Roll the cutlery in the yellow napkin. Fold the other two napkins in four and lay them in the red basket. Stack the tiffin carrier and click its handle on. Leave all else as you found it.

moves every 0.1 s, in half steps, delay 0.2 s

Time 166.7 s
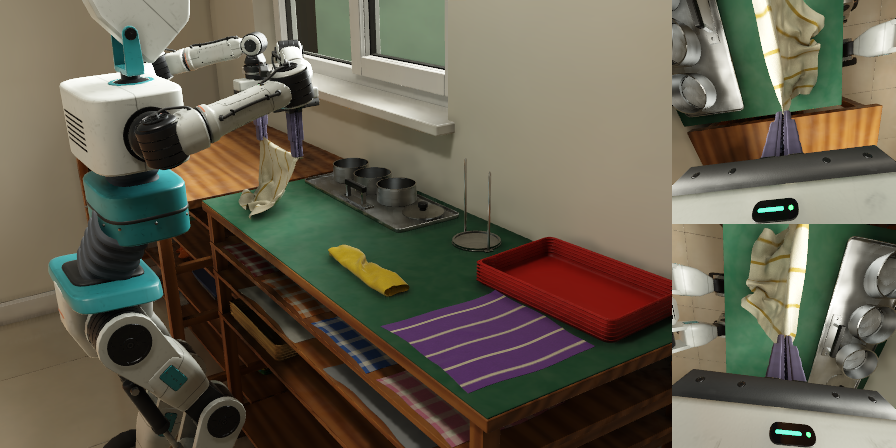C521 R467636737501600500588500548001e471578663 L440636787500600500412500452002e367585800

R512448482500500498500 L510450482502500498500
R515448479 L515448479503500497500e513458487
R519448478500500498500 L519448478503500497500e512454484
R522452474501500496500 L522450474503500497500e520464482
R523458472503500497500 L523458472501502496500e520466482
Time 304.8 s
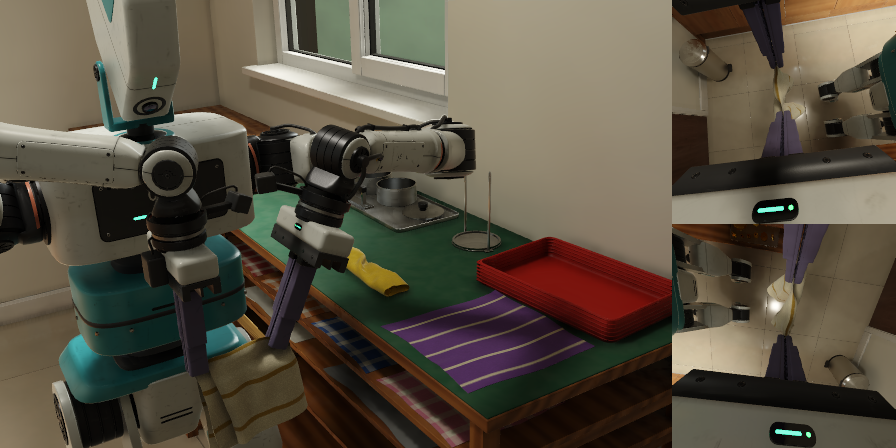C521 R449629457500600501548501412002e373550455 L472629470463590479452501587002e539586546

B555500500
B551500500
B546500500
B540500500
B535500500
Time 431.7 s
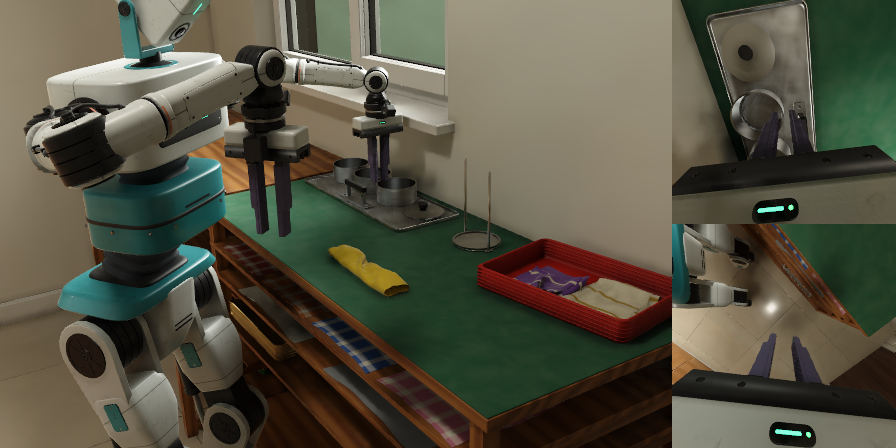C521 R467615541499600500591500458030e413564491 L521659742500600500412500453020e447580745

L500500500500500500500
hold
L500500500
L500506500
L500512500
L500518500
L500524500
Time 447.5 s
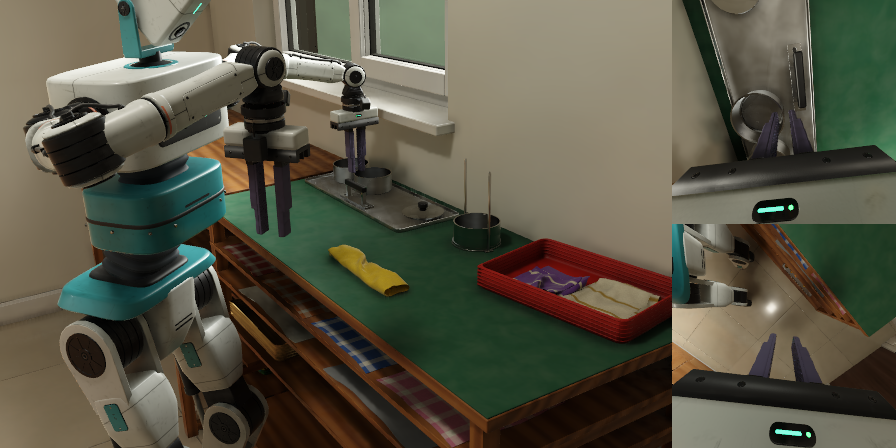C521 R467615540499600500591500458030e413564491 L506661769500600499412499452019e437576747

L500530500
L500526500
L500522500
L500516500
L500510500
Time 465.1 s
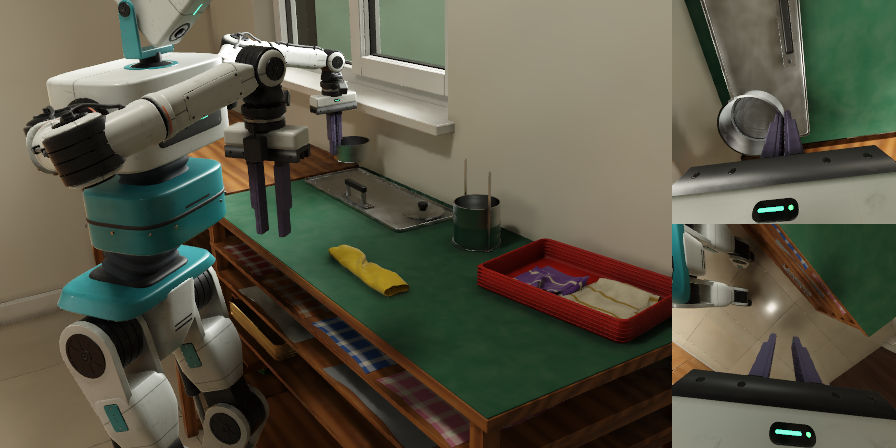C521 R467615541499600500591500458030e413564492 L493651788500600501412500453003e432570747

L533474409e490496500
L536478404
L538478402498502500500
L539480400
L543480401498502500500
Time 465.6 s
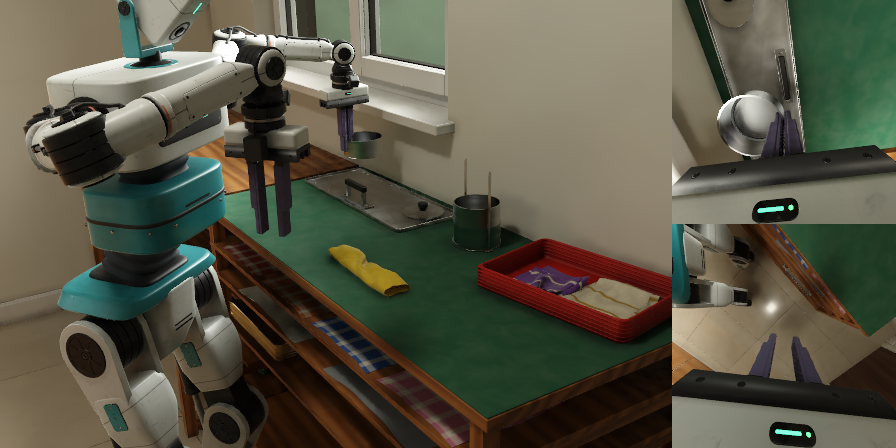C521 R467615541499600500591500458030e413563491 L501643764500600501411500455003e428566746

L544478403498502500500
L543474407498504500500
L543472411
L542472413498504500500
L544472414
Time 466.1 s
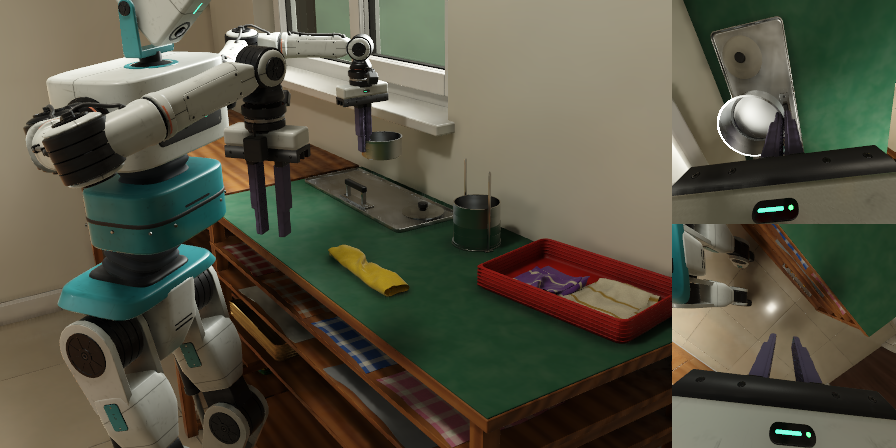C521 R467615541499600500591500458030e413563491 L513636737500600501410500457003e437566746

L544470414500504500500
L544470414500504500500
L544470414500504500500
L546470416500504500500
L549468417498504500500
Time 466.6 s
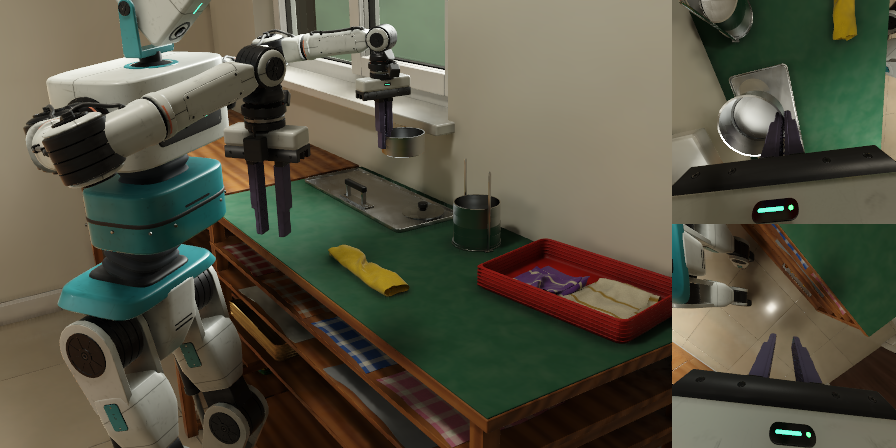C521 R467615541499600500591500458030e413563491 L525628713499600500408500460003e454571743

L553466420498506500500
L558466423500506498500
L560474423500506498500
L562484424500508498500e575506433
L559492427e564500432
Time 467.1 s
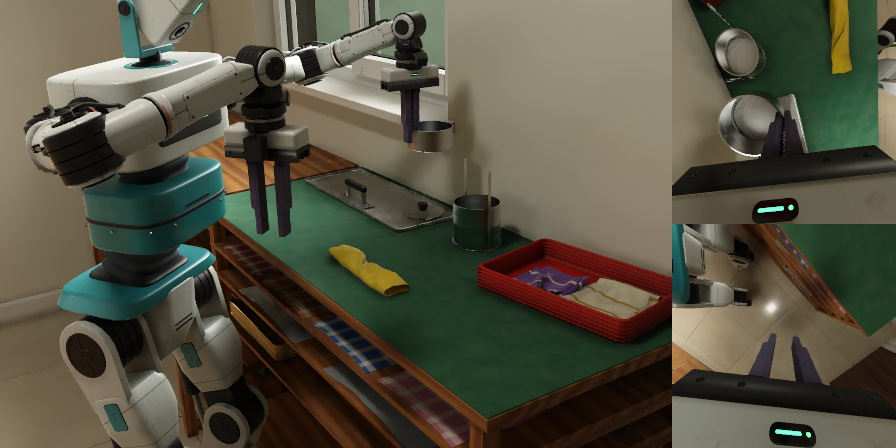C521 R467615541499600500591500458030e413563491 L539619691499600500406499465003e478578730

L556496435500506498500e552488440
L547500445e540486448
L541498456500504498500e530492456
L532500466
L525500473498502498500
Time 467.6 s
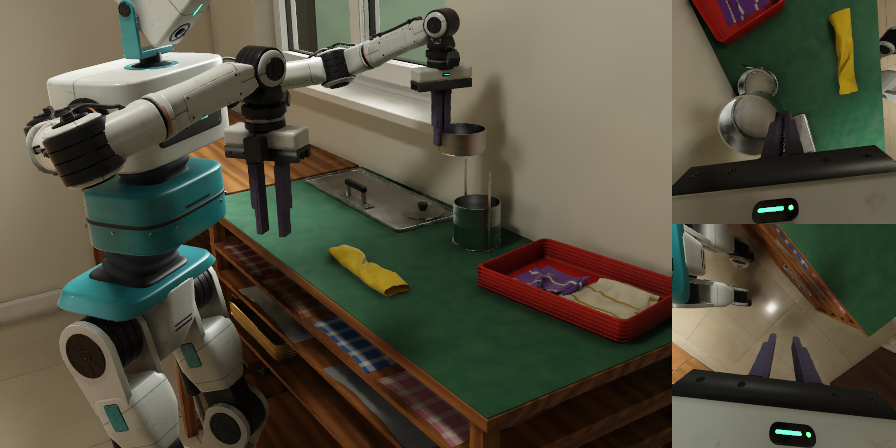C521 R467615540499600500591500458030e413564491 L554618673499600500405499470003e495577712

L517506477
L514512483
L511518488
L508516490
L505510495
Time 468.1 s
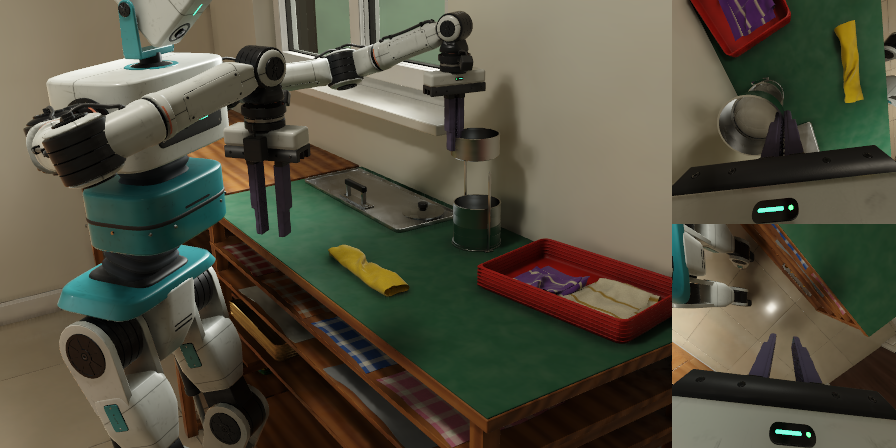C521 R467615541499600500591500458030e413564491 L560620666500600500404500471003e500577704

hold
hold
hold
L500506500
L500514500
L500520502502502498500
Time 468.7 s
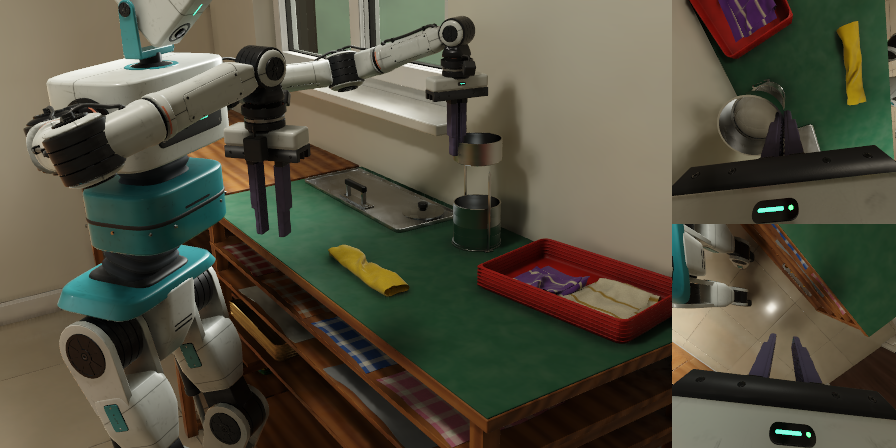C521 R467615541499600500591500458030e413564491 L561622666500600500404500471003e500578703

L500522502
L502526500
L502530500
L500536500
L500540500
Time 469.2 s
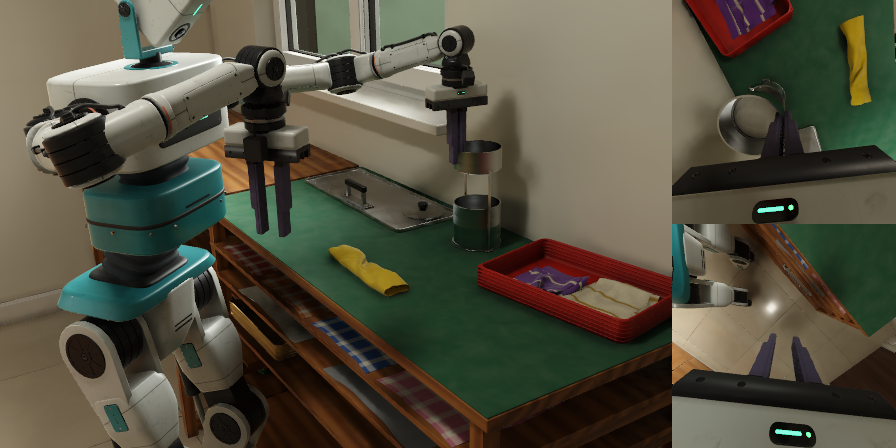C521 R467615540499600500591500458030e413564491 L561627666500600501404500472003e500580704

L500540500
L500540500
L500536500
L500530500
L500526500
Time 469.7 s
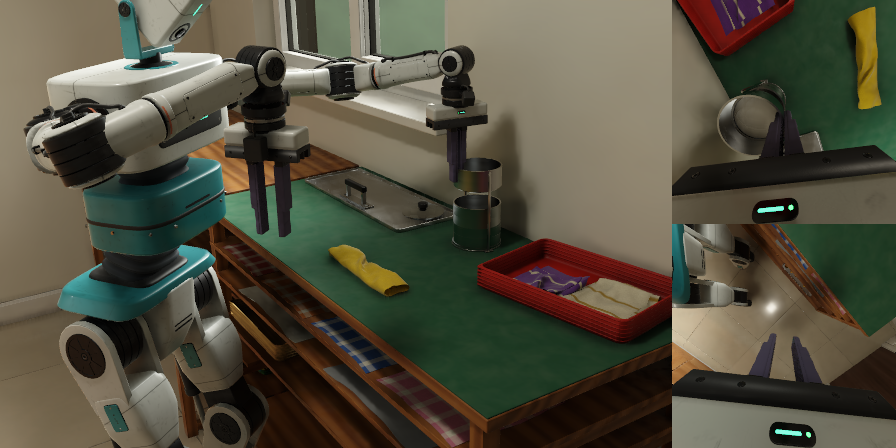C521 R467615540499600500591500458030e413564491 L561638666500600501404500472003e499584705

L500520500
L500510500
L500502500
hold
hold
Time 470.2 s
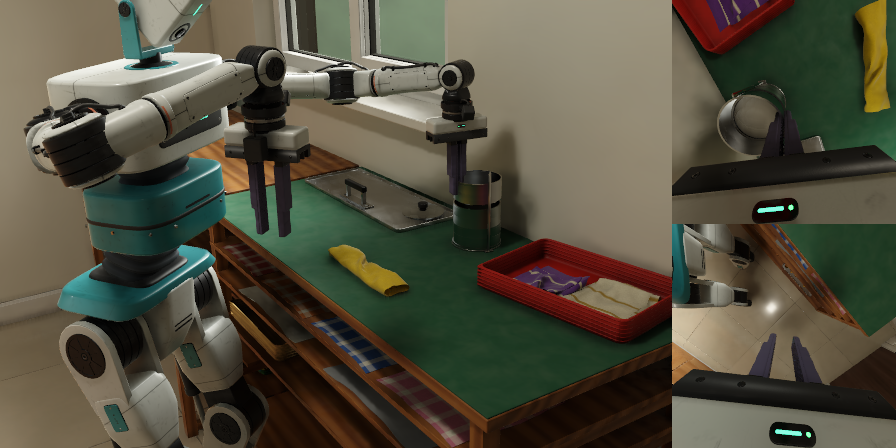C521 R467615541499600500591500458030e413564491 L561645666500600501404500472003e498587706

L500500500
L500504500
L500506500
L500508500
L500508500
L500506500498500500500
L500506500
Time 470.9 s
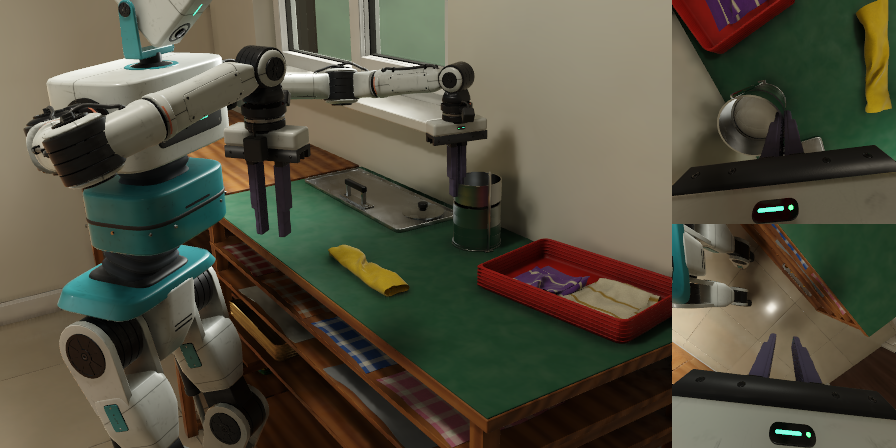C521 R467615540499600500591500458030e413564491 L561646666500600501404500472003e498587706

L500508500
L500508500
L500506500
L500500500
hold
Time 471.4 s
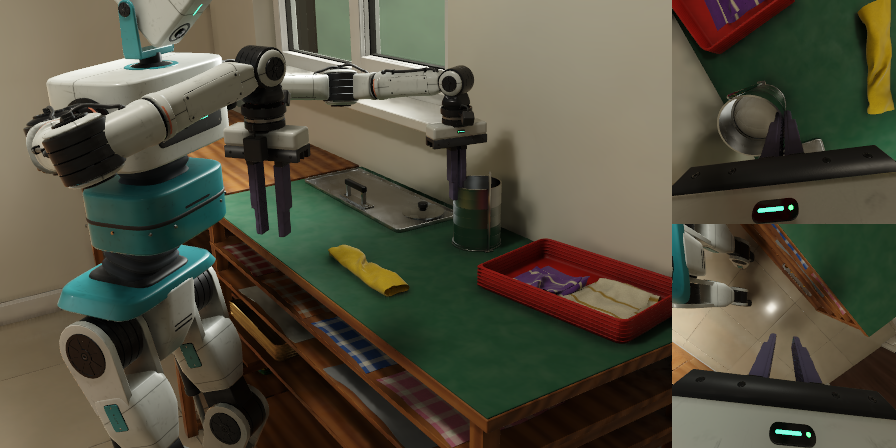C521 R467615540499600500591500458030e413564491 L561648666500600500404500472003e498588706

hold
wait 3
L500500500500500502517
hold
hold
hold
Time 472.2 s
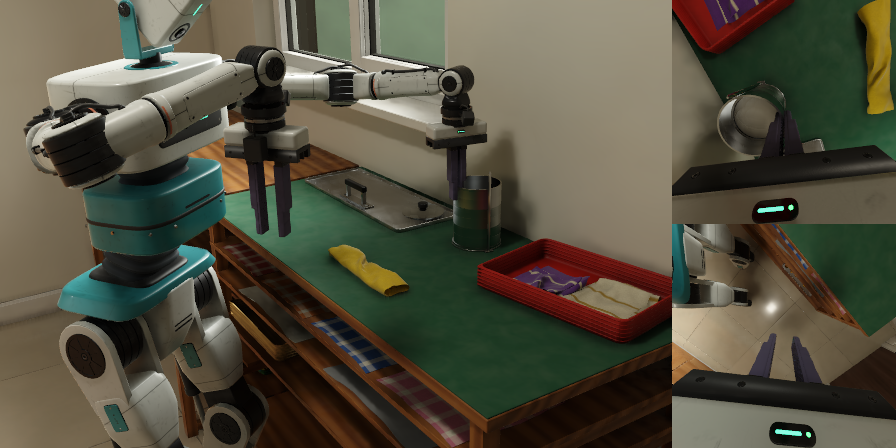C521 R467615540499600500591500458030e413564491 L561648666500600500404500472003e498588706

hold
hold
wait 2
L500486500
L500470500
L500462500
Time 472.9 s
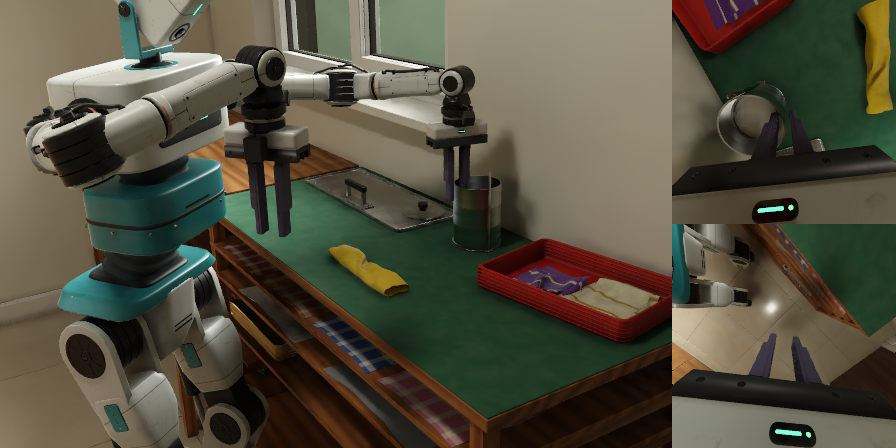C521 R467615540499600500591500458030e413564491 L561648666499600500404499472020e498588706

L498460502500498500500
L495462503500496500500
L490466508500490500508
L472470522500480500500
L457478537500472500511
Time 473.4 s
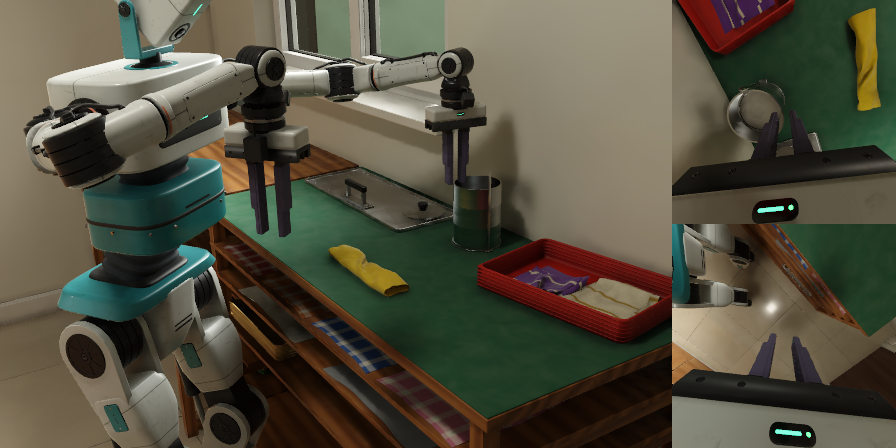C521 R467615540499600500591500458030e413564491 L560637666500600500405500469020e498585706

L459492546498468498500
L473504549497466497504
L481514549495464497500
L483516547495464497503
L486518546495464497500
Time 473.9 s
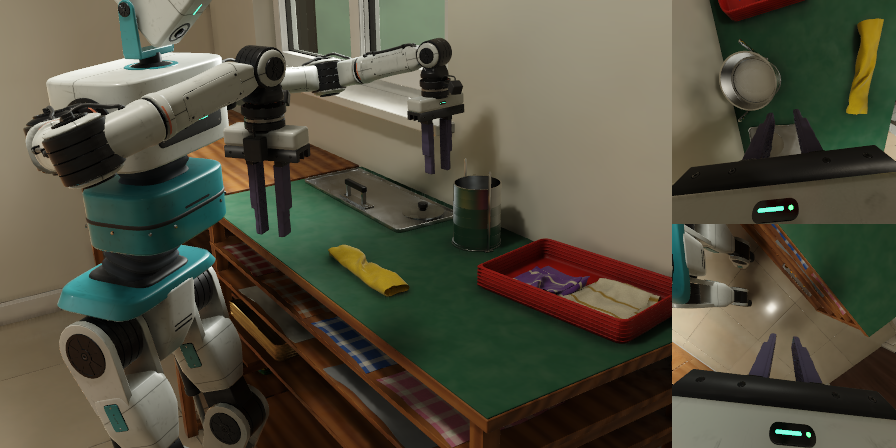C521 R467615541499600500591501458030e413564491 L551634677503600498417501444035e490584719

L488522544495464497504
L490524545495464495500
L492524543495466495500
L493522541497466497500
L493522539497464497500
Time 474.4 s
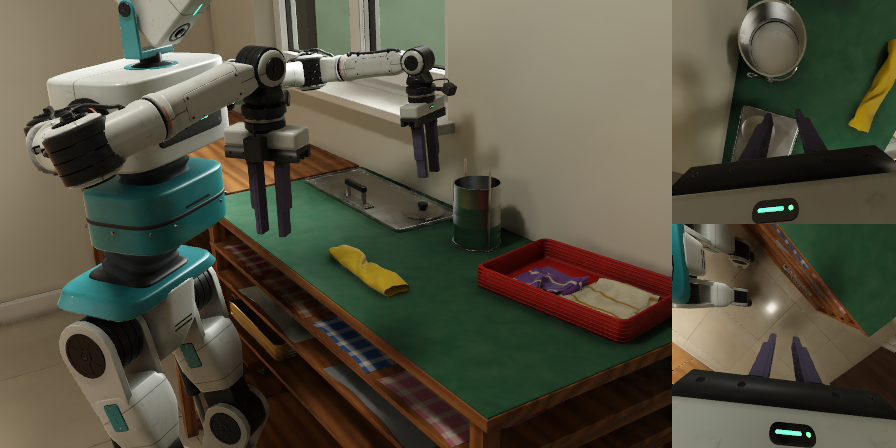C521 R467615540499600500591501458030e413564491 L548640690509600495442501419042e478582730

L496520538497464495500
L496518538499464496503
L498518536501464496500
L500518537501464496500
L500518535498464498500
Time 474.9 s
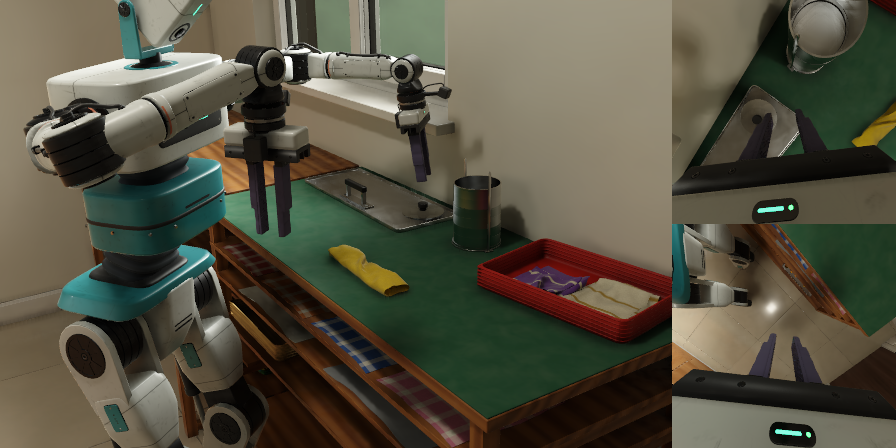C521 R467615541499600500591500458030e413564491 L546646701514599497473501404042e470578736

L500520535498464498500
L500522535501464496500
L500526535501464496500
L501528533499466496500
L501530533501466496500
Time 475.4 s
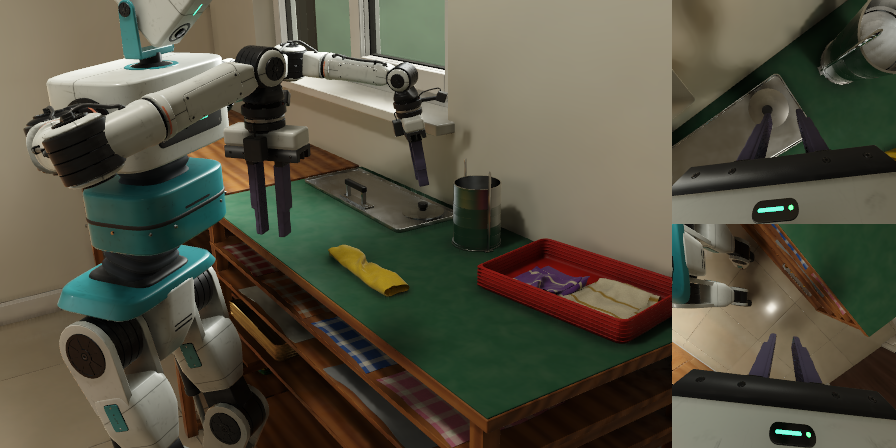C521 R467615540499600500591500458030e413564491 L546652711517599502508501400045e466576738

L499534531500470498500
L498536528500476498500
L499538524501480496500
L500538518501484496500
L502536511500490498500
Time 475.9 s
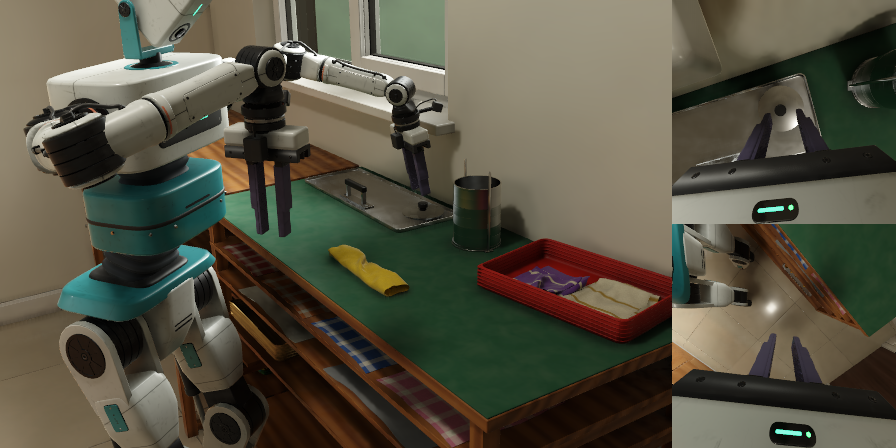C521 R467615540499600500591500458030e413564491 L546661719518598507536500407045e465576739

L505530505
L504524501500498500500
L504520501
L502518502
L502516500
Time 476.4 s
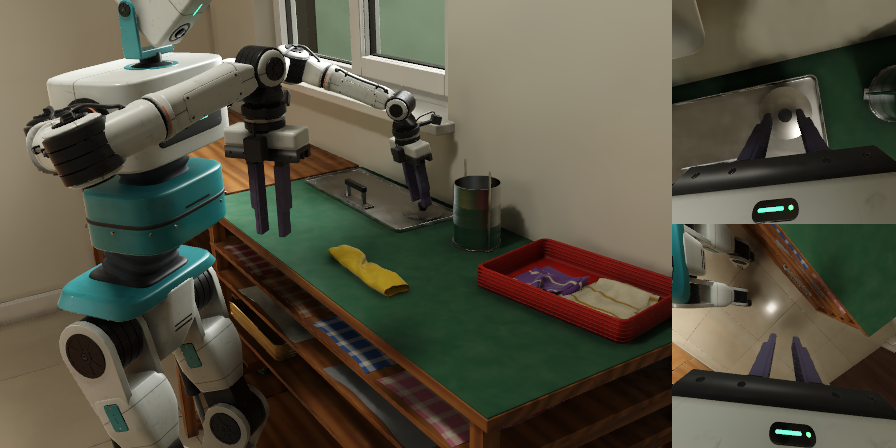C521 R467615541499600500591500458030e413564491 L547670721519598509542500409045e467578738

hold
L500504500
hold
hold
L500500500500500500460
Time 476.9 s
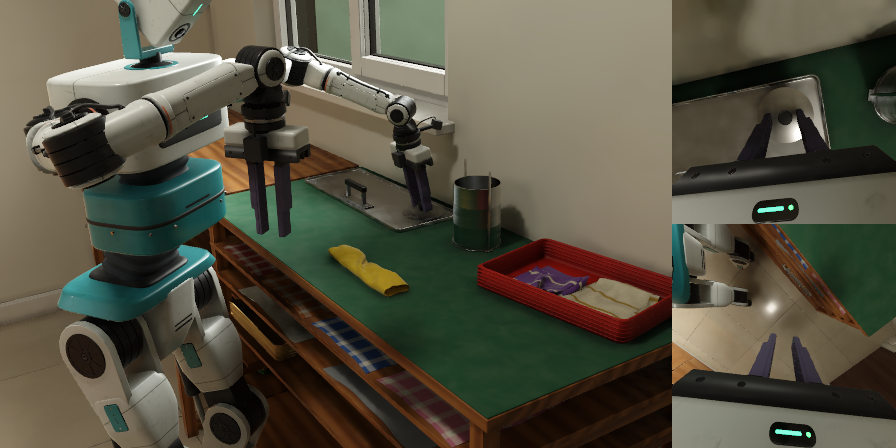C521 R467615540499600500591500458030e413564491 L547672722519598509542500409045e468579737

L500498500500500500460
L500498500500500500460
hold
L500500500500500500471
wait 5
L500490498
L498478498
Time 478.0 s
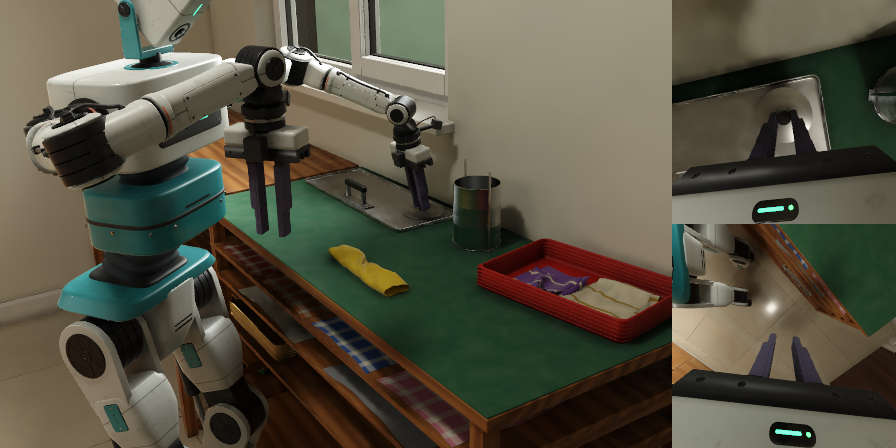C521 R467615540499600500591500458030e413564491 L547672722519598509542500409024e468579737

L498466498
L499460496
L500454492
L499448487500502500500
L500436480
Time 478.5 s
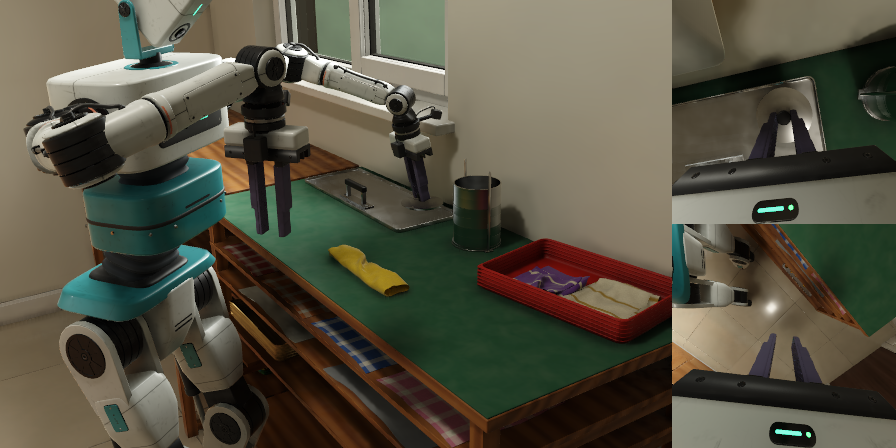C521 R467615541499600500591500458030e413564491 L547664721519598509542500409024e466577738

L501426469
L504420462502502502500
L508414457500504502500
L513410452500506500500
L518412449500506500500
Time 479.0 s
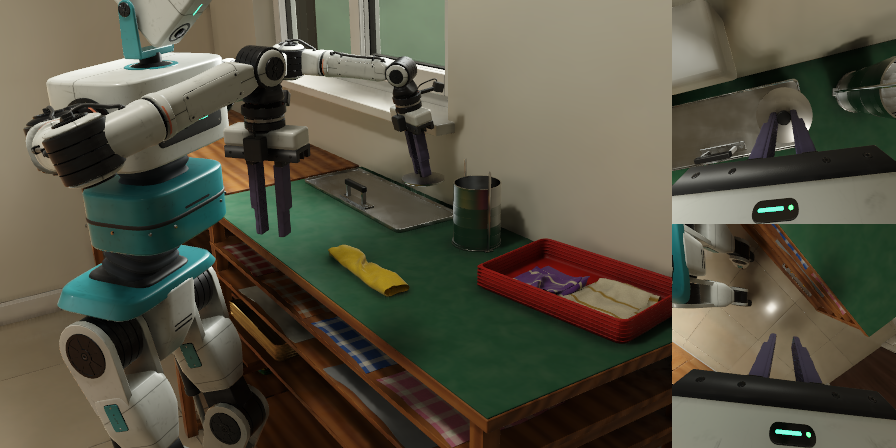C521 R467615540499600500591500458030e413564491 L548645713519598509540500409024e466576738

L525424444500506500500e552516469
L530436439500506500500e560512460
L540448431500506500500e570508446
L550458423500506500500
L552474426
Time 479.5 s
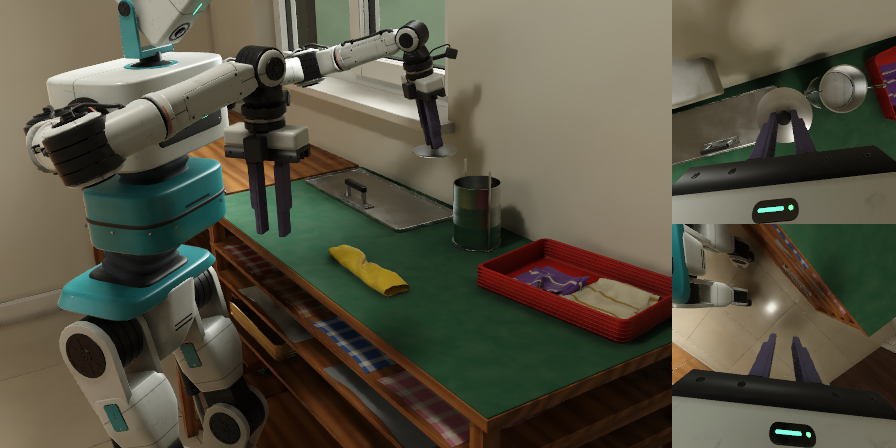C521 R467615541499600500591500458030e413564491 L554623697519598507535500406024e477579731

L548488433500504498500
L544498442500506498500
L540500450
L534502458500502498500
L526502467500504498500
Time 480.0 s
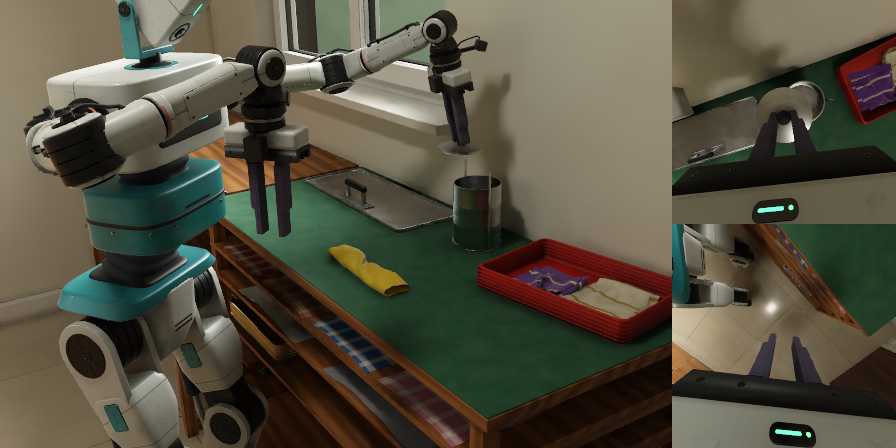C521 R467615541499600500591500458030e413564491 L567619679519598506531500405024e494581713

L518502475
L511504480
L507510485
L507516489
L506516491
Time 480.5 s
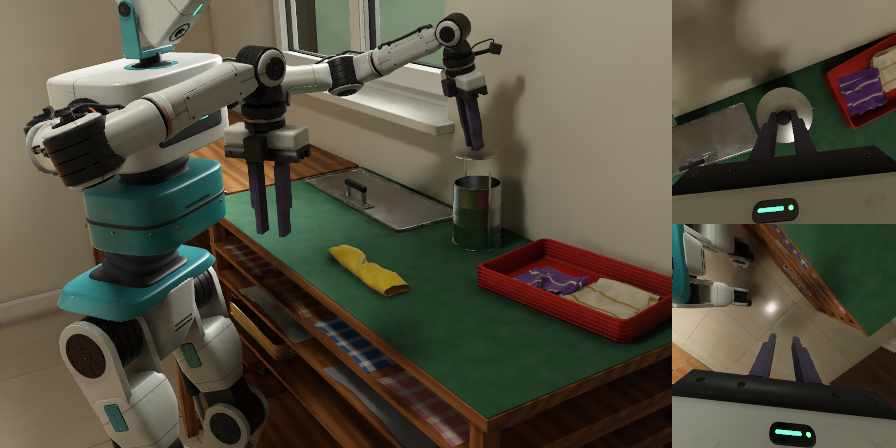C521 R467615541499600500591500458030e413564491 L573619671520598506529500404024e500581704

L504514493
L501508496
hold
hold
L500504500
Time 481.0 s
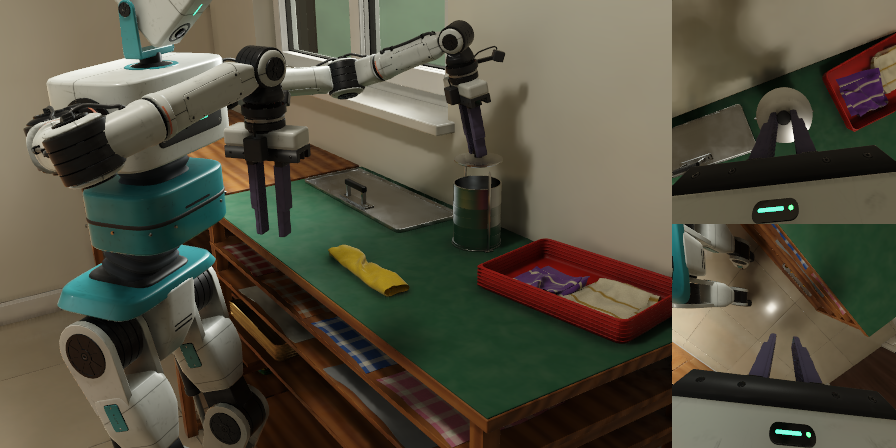C521 R467615540499600500591500458030e413564491 L574623669520598506529500404024e500582703

L500512500
L500516500
L500518502498500500500
L498520502
L498524500
L500524500
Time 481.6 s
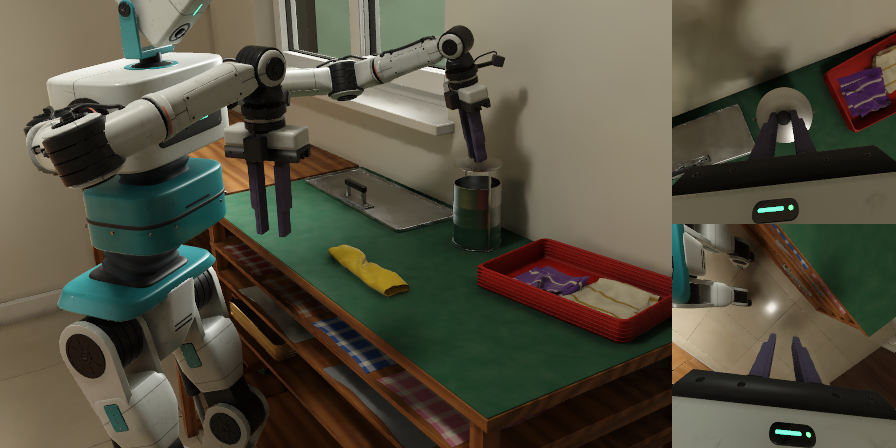C521 R467615540499600500591500458030e413564491 L574626669520598506529500404024e500584704

L500522500
L500516500
L500514500
hold
L500502500
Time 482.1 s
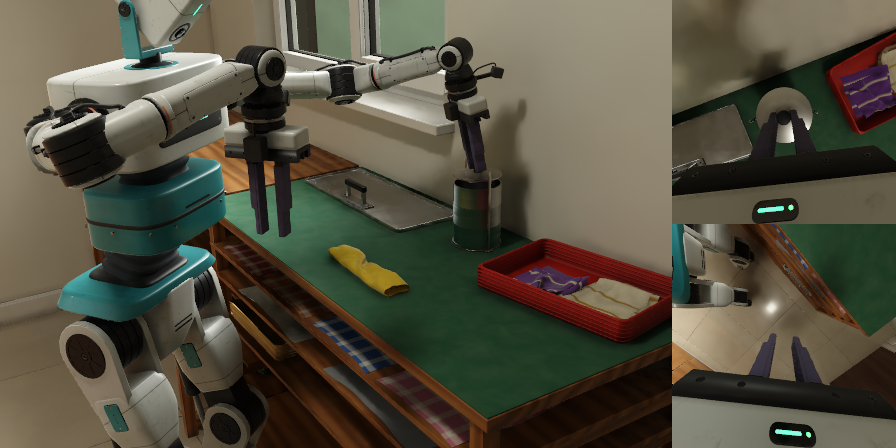C521 R467615541499600500591500458030e413564491 L573632669520598506529499404024e499586705

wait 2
L500502500
L500504500
L500506500
L500508500
L500508500
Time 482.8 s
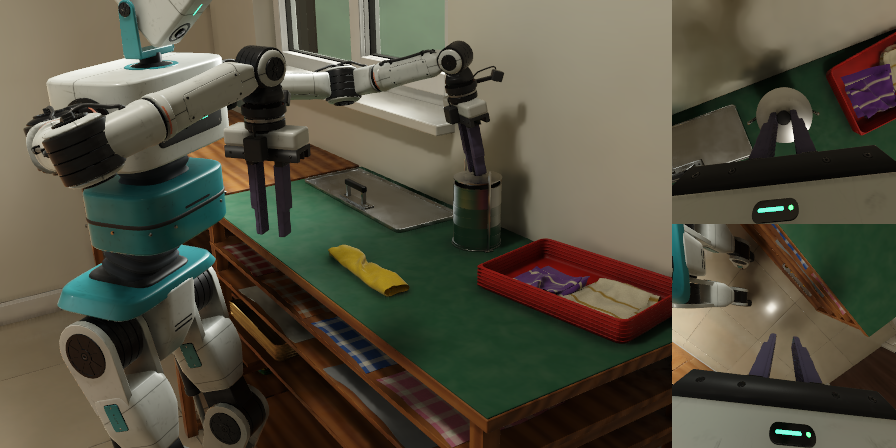C521 R467615540499600500591500458030e413564491 L573634669520598506529499404024e499587705

L500506500
L500506500
L500508500
L500508500
L500506500
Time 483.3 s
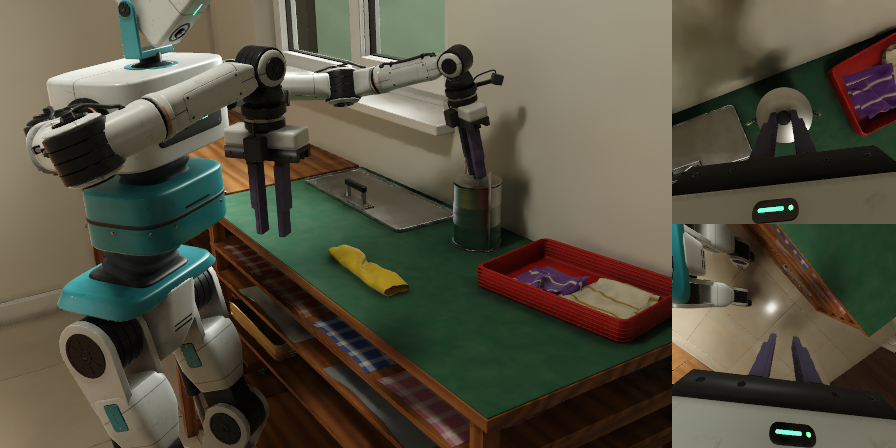C521 R467615540499600500591500458030e413564491 L574636669520598506529499404024e499587705

L500508500
L500510500500500500500
L500500500
hold
hold
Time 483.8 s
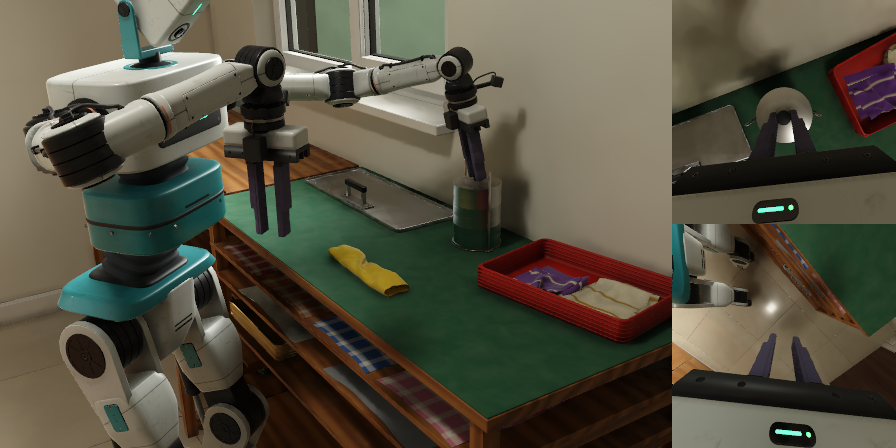C521 R467615540500600500591500458030e413564491 L574637669520598506529500404024e498588705

hold
hold
hold
L500500500500500500514
hold
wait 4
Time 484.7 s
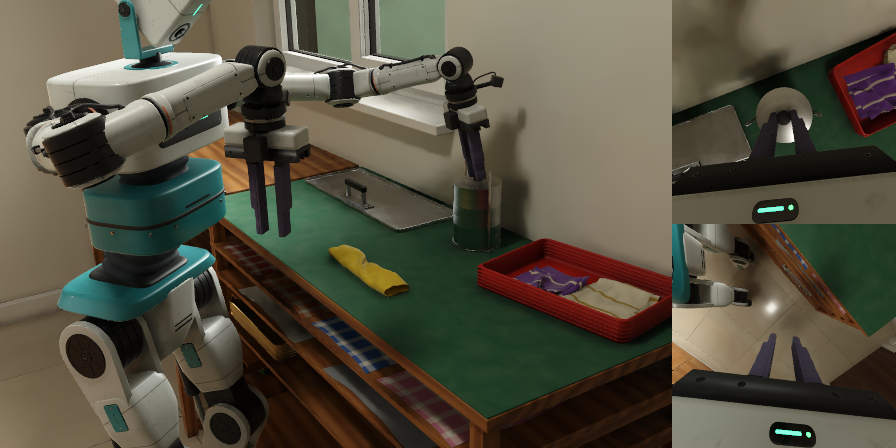C521 R467615540499600500591500458030e413564491 L574637669520598506529500404028e498588705

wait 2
L500488500
L498476500
L494468499
L488468497500502500500
L475468494500508500500
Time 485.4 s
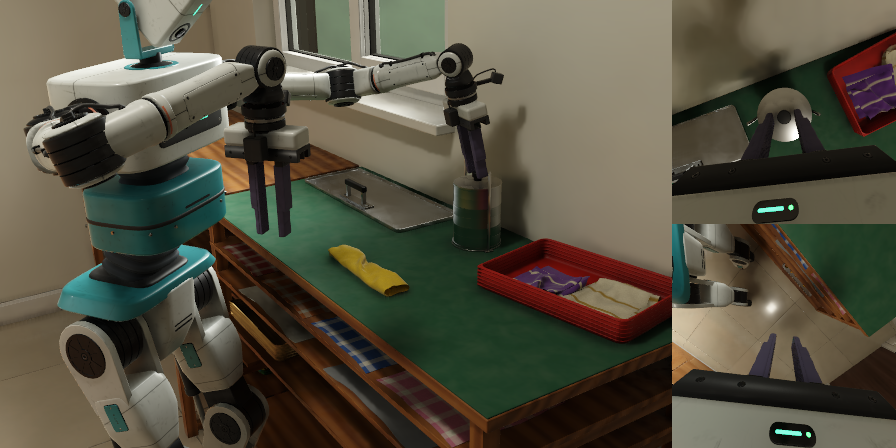C521 R467615541499600500591500458030e413564491 L573634669520598506529500404038e499587705

L456468494500512500500
L440476501500516502500
L432488509501522504500
L429502525501528506500
L425516543500532508500
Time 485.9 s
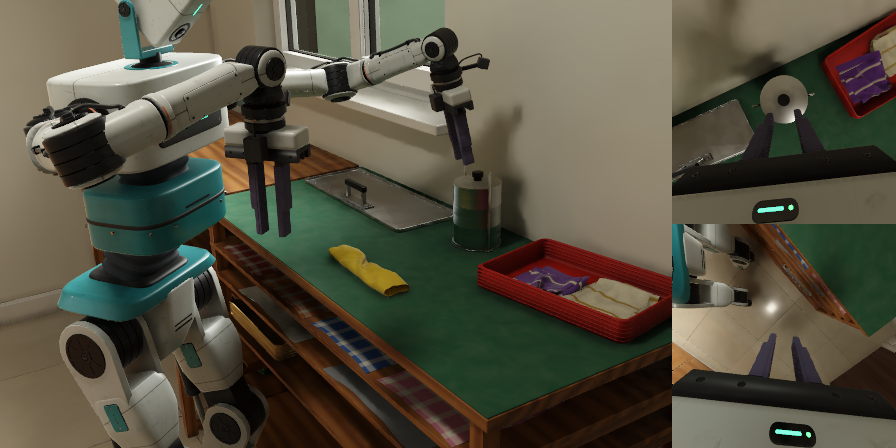C521 R467615540499600500591501458030e413564491 L564626669521598504521500402038e495585711

L424524557500534510500
L425530567500534510497
L430532574500534510500
L435530578500534508500
L444528578500534508500
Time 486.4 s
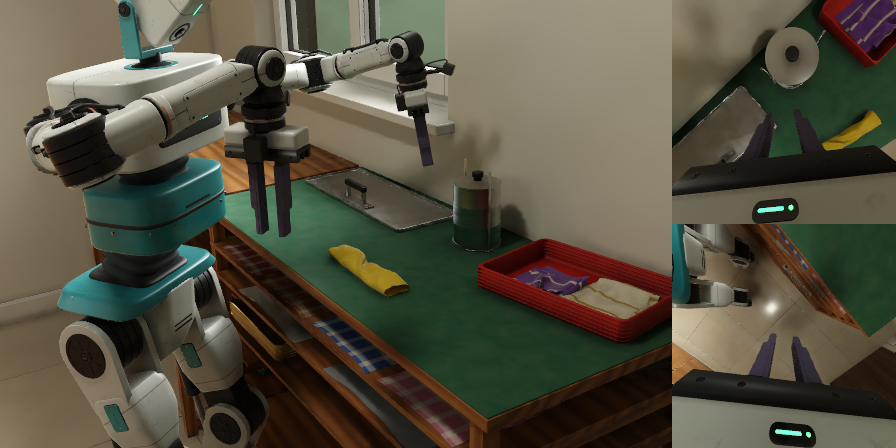C521 R467615541499600500591501458030e413564491 L544630681516599500491501400038e479582730

L452526577502534509500
L458524577503534507500
L460524577503536505500e442472520
L462522580505536505500e447476515
L464522580505536505500e455476510
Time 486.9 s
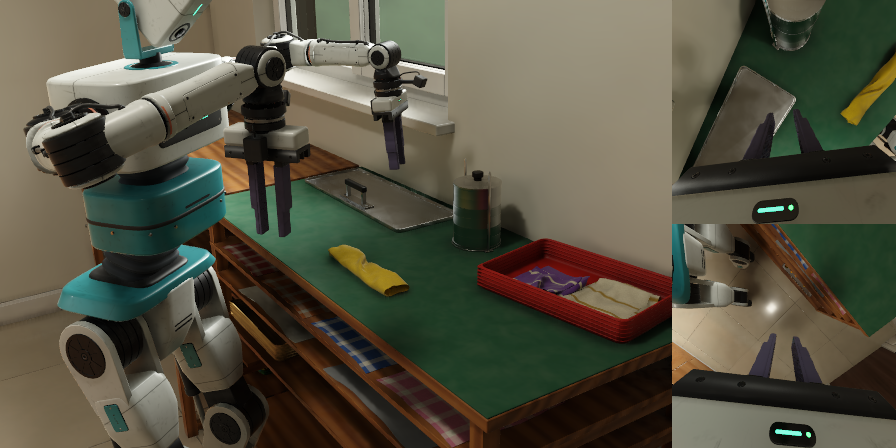C521 R467615540499600500591501458030e413564491 L529638702508600497459500409035e458570741

L464524580505536505500
L466524578503536505500
L464528578503536505500
L462530578503536505500
L461532581503530503500
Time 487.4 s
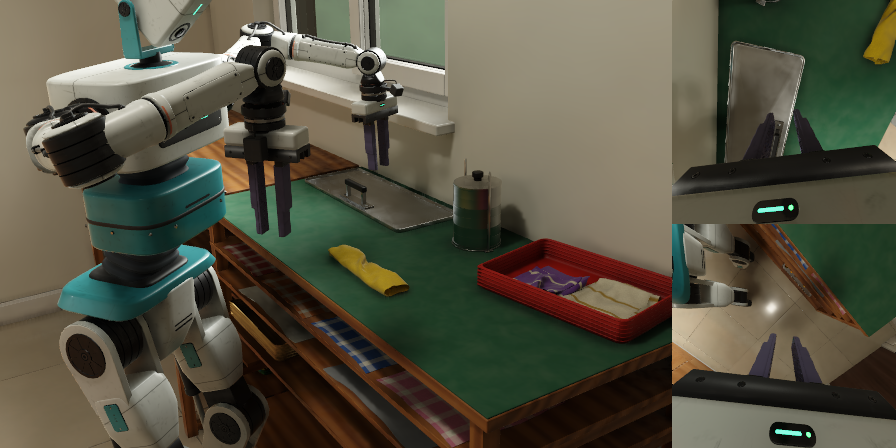C521 R467615540499600500591500458030e413564491 L519644724503600498431501428035e445563744

L459534583502522500500
L461538573502516500500
L470542561502514500500
L481546539502510500500
L489546520
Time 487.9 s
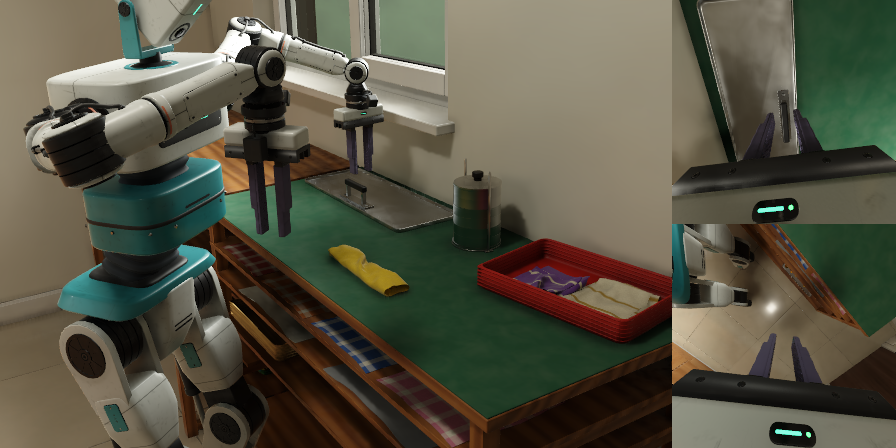C521 R467615541499600500591500458030e413564491 L508654746500600500415500448035e437560745

L496544507
L500542502
L500536500
L500528500
L500522502
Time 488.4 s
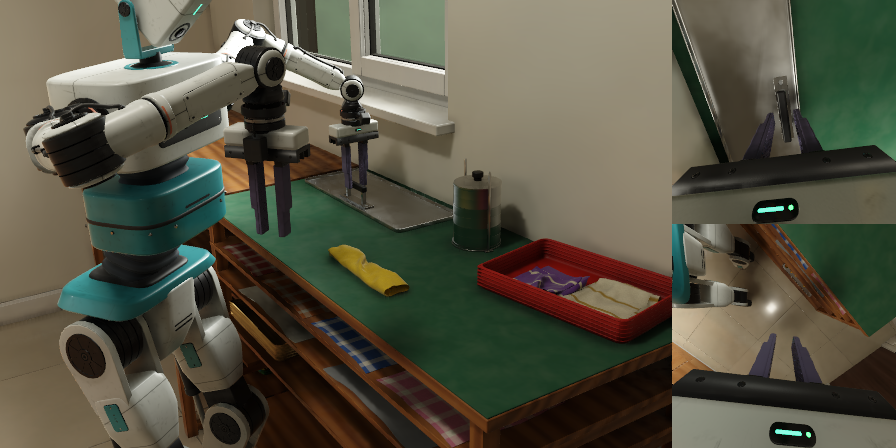C521 R467615540499600500591500458030e413564491 L505666752500600500412500452035e440562745

L500520500
L500518500
L500514500
hold
hold
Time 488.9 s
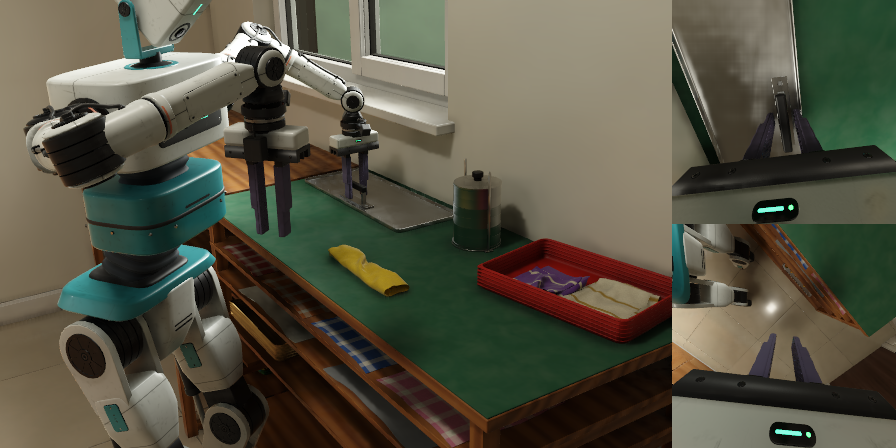C521 R467615540499600500591500458030e413564491 L505673752500600500413500452035e443564745

hold
L500500500500500500465
hold
hold
hold
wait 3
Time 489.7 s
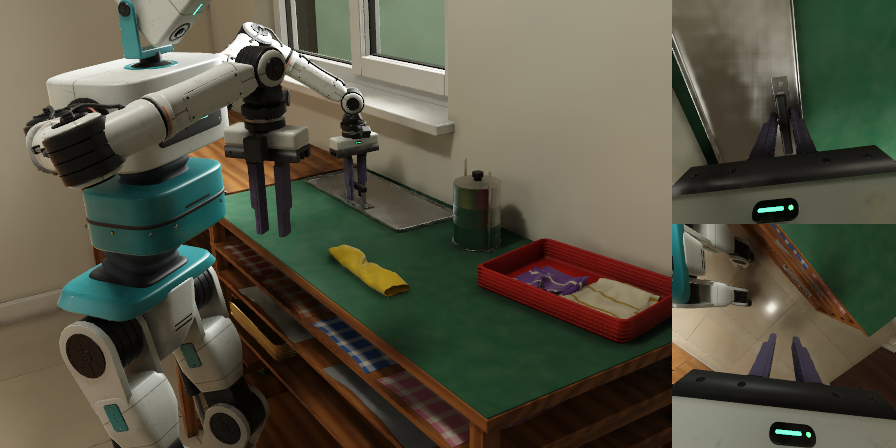C521 R467615540499600500591500458030e413564491 L505674752500600500413500452016e443564745

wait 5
L500488500
L500476500498502500500
L500466498e481496502
L503460497e481496502
L506456493
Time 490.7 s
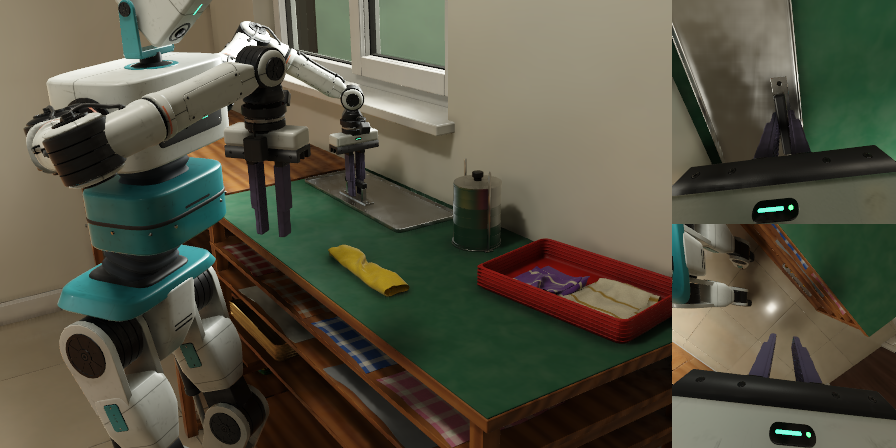C521 R467615540499600500591500458030e413564491 L505670752500600500412500452015e442563745

L509452486500502500500
L517444471500504500500
L528436459500504500500
L537434447500504502500
L540434439500504502500
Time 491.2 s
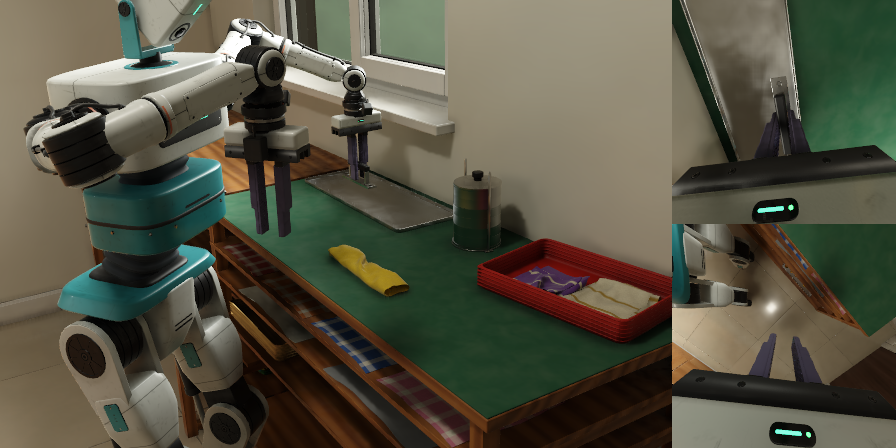C521 R467615541499600500591500458030e413564491 L508656747501600500411500454015e438561745

L544436434500504500500
L546438432498504500500
L548444431498506500500
L551448429500506500500
L553452428500504500500
